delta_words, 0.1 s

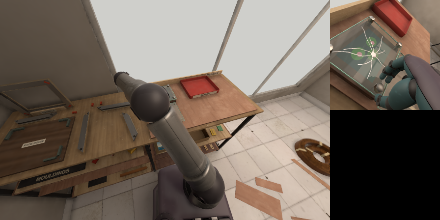R -115 535 527, 0 100 0, 93 0 38, 30, tips 15 25 125, 24 70 125, 7 70 125, -10 40 66, -21 39 60. Base. Camera 614, 0 77 64, 100 0 0

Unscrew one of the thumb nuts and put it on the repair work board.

R down 12 tipaway 0 close 11t500506500i500495500m500496500r500500499l499500500
